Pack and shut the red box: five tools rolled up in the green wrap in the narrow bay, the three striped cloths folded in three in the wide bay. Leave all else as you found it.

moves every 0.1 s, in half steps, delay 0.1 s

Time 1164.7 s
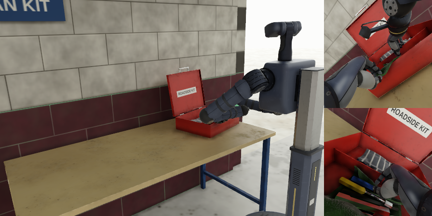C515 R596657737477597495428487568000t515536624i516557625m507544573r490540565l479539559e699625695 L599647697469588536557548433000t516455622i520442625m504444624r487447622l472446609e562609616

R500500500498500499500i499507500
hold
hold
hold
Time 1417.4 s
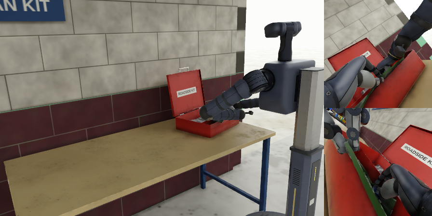C515 R599660746450587498413450497000t516539622i516556623m506543570r490540562l479539556e710611713 L616641719485571569515570431000t517463626i517449626m506455562r490457556l478458551e563606623

R486500492t500498501i500502501m500500497r500501498l500501498
R491500495m500501499l500501500
Rm500500501r499501501
Rt500499501i500502501m500500503r499500502l500500502
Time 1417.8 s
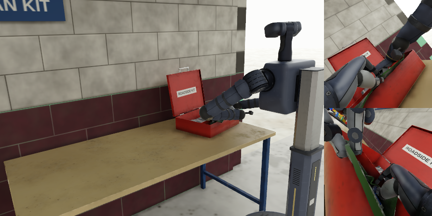C515 R596661745450586498414450497000t516537623i516557624m507544567r490541559l479540554e709611713 L616641719485571569515570431000t517463626i517449626m506455562r490457556l478458551e563606623

Ri499502501m500500503r500500503l500499502
Rt500495501i499504501m500500505r500499505l500499504
Ri499503500m500500505l500499504
Rr500500502l500500502
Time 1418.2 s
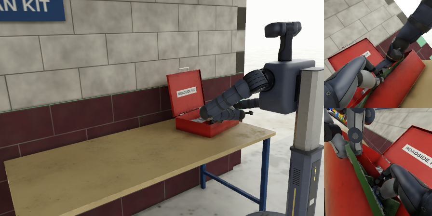C515 R596661745450586498414450497002t515535624i516560626m507544571r490541563l478539557e709611713 L616641719485571569515570431000t517463626i517449626m506455562r490457556l478458551e563606623

Rr500500501l501500501
Rt499498500
R500500500t499497500
Rt499504500i500495500
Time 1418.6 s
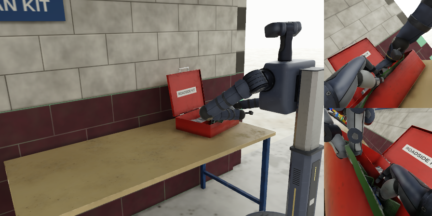C515 R596660745450586498414450497005t516533624i515562625m507544574r490540566l479539559e709611713 L616641719485571569515570431000t517463626i517449626m506455562r490457556l478458551e563606623

hold
Rt500504500i501495500
Rt500505500i500495500
Ri500495500
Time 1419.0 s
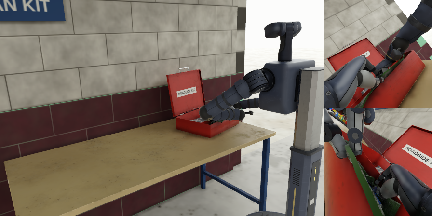C515 R596661745450586498414450497000t515536624i516558626m507544574r490540566l479539559e709611713 L616641719485571569515570431000t517463626i517449626m506455562r490457556l478458551e563606623

Rt500504500i501494500
Rt500506500i501494499
Rt500507499i501493498
Rt500509499i501493498
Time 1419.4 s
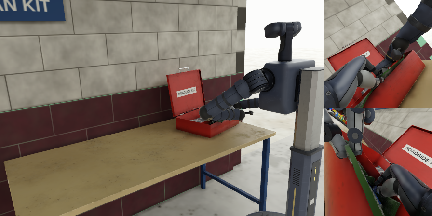C515 R596660745450586498414450497000t515538625i516554626m507544574r490540566l479539559e709611713 L616641719485571569515570431000t517463626i517449626m506455562r490457556l478458551e563606623

Rt501508497i502491497
Rt502515495i503485495m500500497r500500498l500501498
Rt502521491i504478491r500500497l500500497
Rm500500497r500500497l501500497
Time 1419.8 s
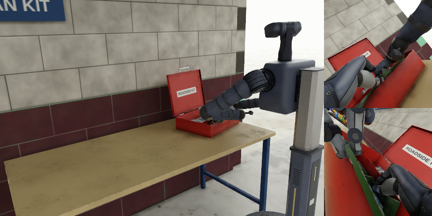C515 R596660745450586498414450497000t515539626i517554626m507544573r490540565l479539559e709611713 L616641719485571569515570431000t517463626i517449626m506455562r490457556l478458551e563606623

Rm500500497r500500497l501501498
Rm500500497r500500497l501501498
Rm500500497r500500497l500500498
Rm500500497r500500497l500500498
Rm500500497l500500498
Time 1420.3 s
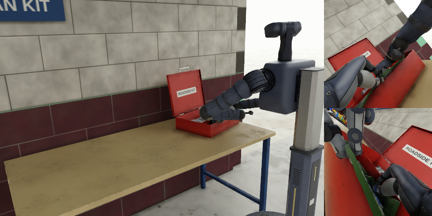C515 R596660745450586498414450497000t515539625i516553626m507544568r490540560l479540555e709611713 L616641719485571569515570431000t517463626i517449626m506455562r490457556l478458551e563606623

Rm500500497r500501497l500501498
Rm500500497l500501498
Rm500501498
R500498500r500501499l500501499
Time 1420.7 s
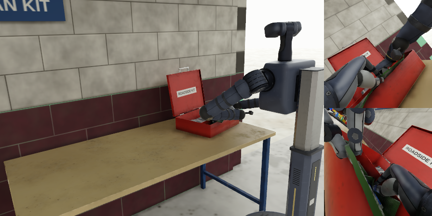C515 R596660745450586498414450497000t515539625i516553626m507544564r490541557l478541552e709611713 L616641719485571569515570431000t517463626i517449626m506455562r490457556l478458551e563606623

R503494499499498497500m500501499
R504490500499494495500r499502499
R506488501499490495500
R507486500499490495500
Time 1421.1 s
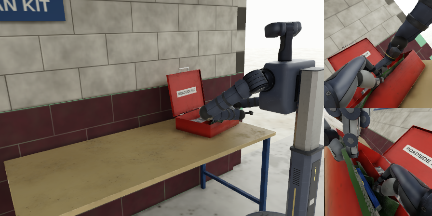C515 R597659745452588496413452494000t515539625i516553626m507545563r490542556l478542551e709610715 L616641719485571569515570431000t517463626i517449626m506455562r490457556l478458551e563606623

R507484500498490492500
R507484500499488490500
R507484500500486488500
R508484498498486487500
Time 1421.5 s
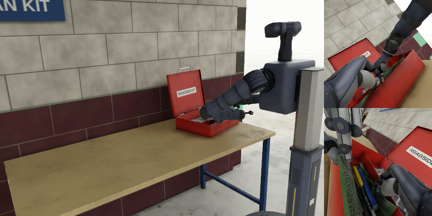C515 R599656744458590492411457487000t515539625i516553626m507545563r490543556l478542551e708606717 L616641719485571569515570431000t517463626i517449626m506455562r490457556l478458551e563606623

R507486497498488487500
R504488498499490490500
R504490498500492493500
R503494499500494496500
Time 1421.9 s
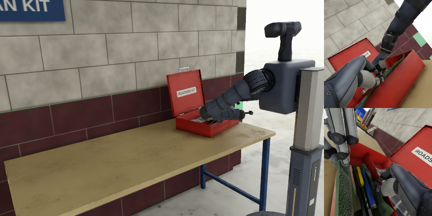C515 R600653744466593488409464480000t515539625i516553626m507545563r490543556l478542551e706602720 L616641719485571569515570431000t517463626i517449626m506455562r490457556l478458551e563606623

hold
hold
R500498500
hold
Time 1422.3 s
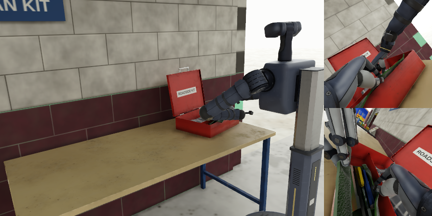C515 R601653744468594487409466478000t515539625i516553626m507545563r490543556l478542551e705601721 L616641719485571569515570431000t517463626i517449626m506455562r490457556l478458551e563606623

hold
hold
hold
hold
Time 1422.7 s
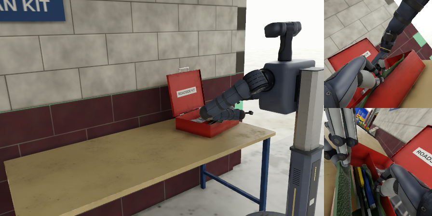C515 R601653744468594487409466478000t515539625i516553626m507545563r490543556l478542551e705600721 L616641719485571569515570431000t517463626i517449626m506455562r490457556l478458551e563606623

hold
R501496498499500497500
R502494497499500495500
R502490497500498493500
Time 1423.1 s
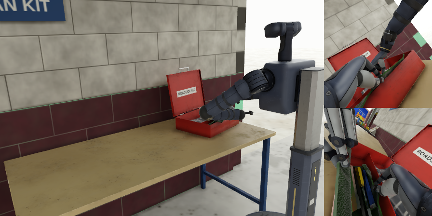C515 R601652744469594487408467478000t515539625i516553626m507545563r490543556l478542551e705600721 L616641720485571569515570431000t517463626i517449626m506455562r490457556l478458551e563606623

R503488495500498493500
R502486497500500493500
R504488498498500492500
R504490498497498493500
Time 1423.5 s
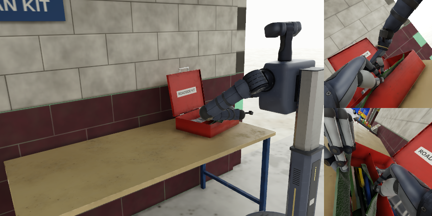C515 R601650743474596486407472478000t515539625i516553626m507545563r490543556l478542551e705597723 L616641719485571569515570431000t517463626i517449626m506455562r490457556l478458551e563606623

R502490497499498495500
R499490497500500496500
R501494498499500497500
hold
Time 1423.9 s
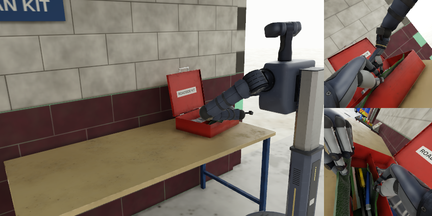C515 R602648743478596485406475477000t515539625i516553626m507545563r490543556l478542551e704595724 L616641720485571569515570431000t517463626i517449626m506455562r490457556l478458551e563606623

hold
hold
hold
hold
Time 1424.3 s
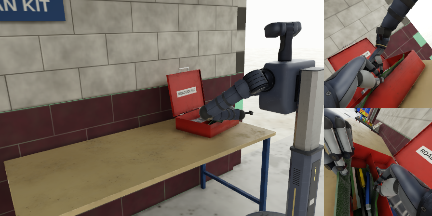C515 R602648743478596485406475477000t515539625i516553626m507545563r490543556l478542551e704595724 L616641720485571569515570431000t517463626i517449626m506455562r490457556l478458551e563606623

hold
hold
hold
hold
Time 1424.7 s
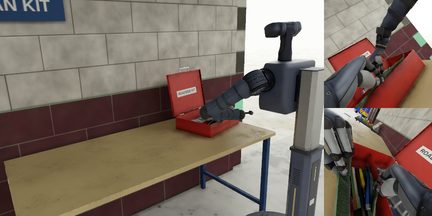C515 R602648742478596485406475477000t515539625i516553626m507545563r490543556l478542551e704595724 L616641720485571569515570431000t517463626i517449626m506455562r490457556l478458551e563606623

hold
hold
R505500496499498497500
R508502491496496495500
